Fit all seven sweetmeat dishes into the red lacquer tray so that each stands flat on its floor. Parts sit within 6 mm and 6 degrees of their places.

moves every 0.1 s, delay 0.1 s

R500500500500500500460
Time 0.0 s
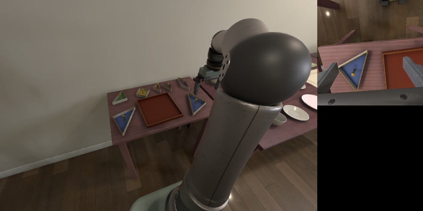C545 R559602376500600500406500467110e536525290

R501502504500502500460
R502506510500505500460
R503513519500509500468
R505519527500513500500
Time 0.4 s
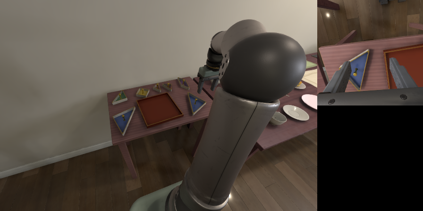C545 R559604379500600500404500472051e536525292

R506524533500516500500
R506525535500517500500
R506526534500517500500
R506529533501516500500
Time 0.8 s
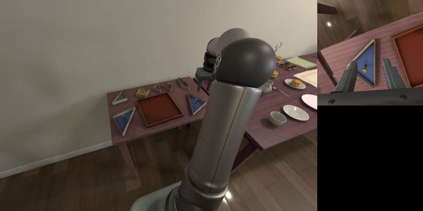C545 R562614393500600499400500496042e540531307

R507531533501516500500
R506532533500516500500
R505535531500515500500
R505538529501515500500
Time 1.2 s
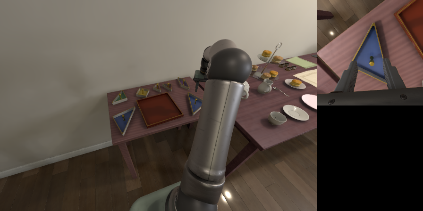C545 R564629408500600499402500521042e543542323

R505539526501513499500
R505539522500510499500
R502532516501507500500
R502521508501505500500
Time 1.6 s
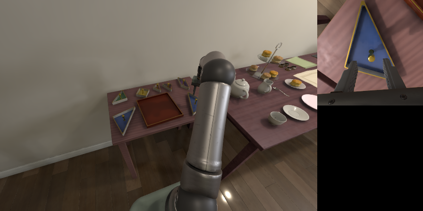C545 R566646419500600499408500539042e545554336

R501510503
hold
hold
hold
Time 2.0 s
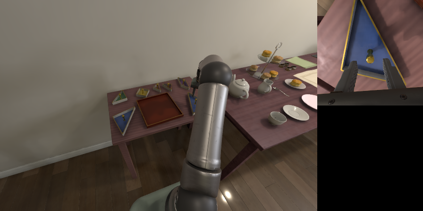C545 R567650420500600500409500542042e545558339

hold
R500507500
R500515501
R500519501
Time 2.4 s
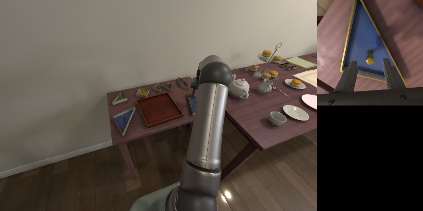C545 R567652420500600500409500541042e545558339

R500517500
R500512500
R500507500500500500460
R500503500500500500460
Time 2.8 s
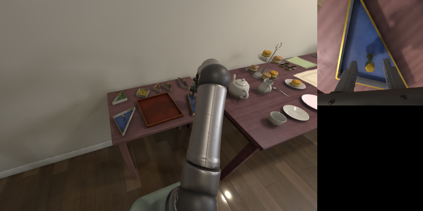C545 R567659421500600500409500541042e545561341

R500502500500500500466
R500501500
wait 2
R500494500
R500484500
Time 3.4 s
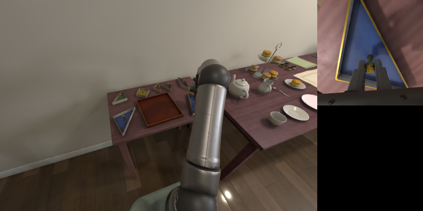C545 R567659421500600500409500541015e546562342

R499469500
R495459499500499500500
R481461495500497500500
R466470492500496500500
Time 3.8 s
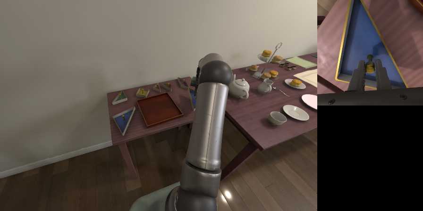C545 R565645420500600500409500540015e544557338

R456483490500495500500
R453493489500494500500
R451497489500493500500
R451498489500493500500
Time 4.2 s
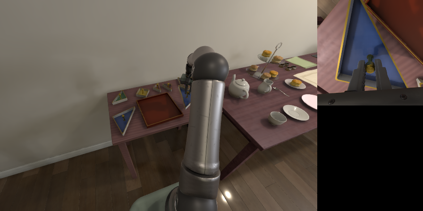C545 R545639415500600500405500532015e536548332

R451499488500494501500
R451500488500494501500
R452499489499494500500
R451499489499493500500e486496495
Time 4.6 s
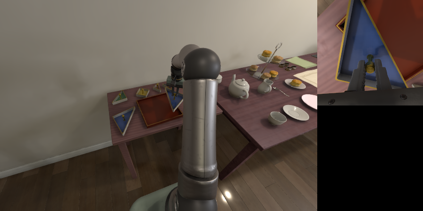C545 R526639411500600500403500524015e527544328

R451499489500493500500
R451499488500494500500
R450500488500494500500
R452500489500493500500
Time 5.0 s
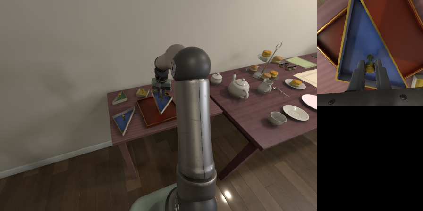C545 R501639405500600500401500513015e520542325

R457501490500494501500
R464503492500495501500
R476505494500497500500
R486505497
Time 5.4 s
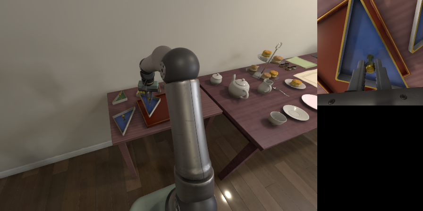C545 R483640401500600500400500504015e513542324

R495503499500499500500
hold
hold
R499508500
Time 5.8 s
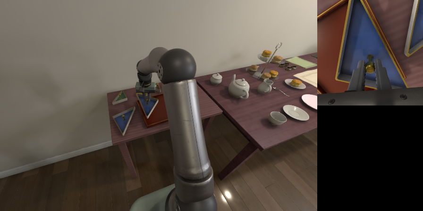C545 R481641400500600500400500503015e511543325

R499517500
R500523500
R500523499
R500521500
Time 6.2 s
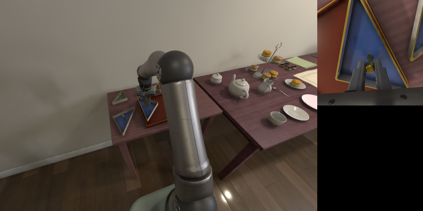C545 R481648400500600500400500503015e511545327

R500517500
R501512500
R500507499
R500503500
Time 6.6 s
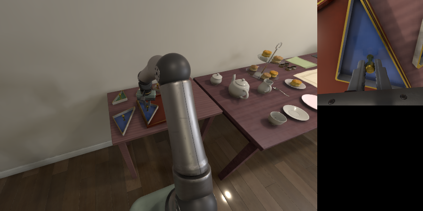C545 R481656400500600500400500503015e510548330

hold
hold
hold
R500500500500500500527
hold
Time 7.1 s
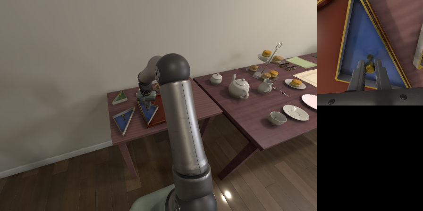C545 R481657400500600500400500503015e509548330

hold
hold
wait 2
R500491500
R498482498500501500500
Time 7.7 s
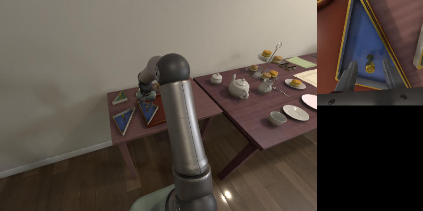C545 R481657400500600500400500503042e509548330

R485476492500505500500
R471476486500509500500
R462484481500511500500
R458493479500513500500
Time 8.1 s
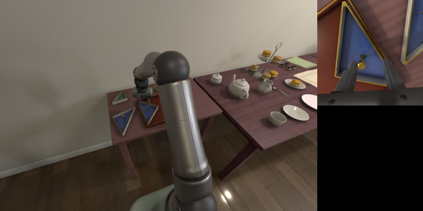C545 R476649398500600500400500509042e507544325

R455499478500514500500
R455501478500513500500
R459505480500512500500
R464510483500511500500
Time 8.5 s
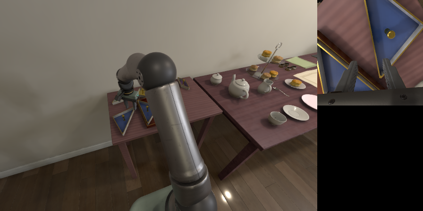C545 R455646387500600500405500531042e497544320

R477512489500507500500
R489511495500503501500
R497506498
R499503499500500500500
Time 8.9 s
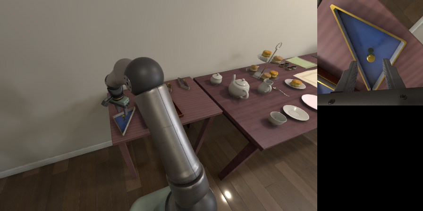C545 R444651382500600500409500541042e491546319

hold
hold
R500506501
R500512501
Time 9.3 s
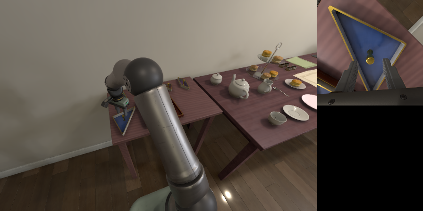C545 R444651382500600500409500542042e490546319

R500516500
R500515500
R500511500
R500506500500500500460
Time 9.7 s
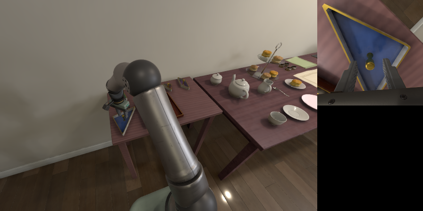C545 R444657382500600500409500541042e489549321

R500502500500500500460
R500501500500500500472
R500501500
hold
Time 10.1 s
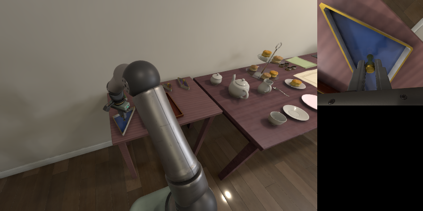C545 R444659382500600500409500541015e488549322

hold
R500494500
R500484500e507494497
R501467501500499500500
R503457503500497500500
R507461507500491500500
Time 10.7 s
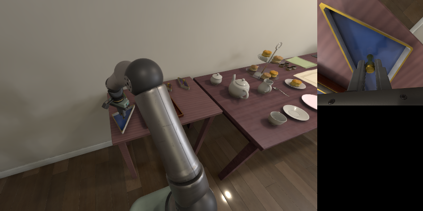C545 R444652382500600500409500541015e491547320

R512473511500485500500
R514485513500482500500
R514492513500482500500
R514497513500482500500
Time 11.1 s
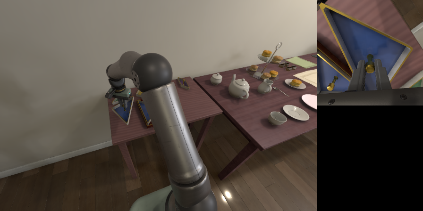C545 R448639386500600500402500521015e496543319

R515499514500482500500
R514499513500482500500
R514500513500482500500
R514499513500482500500
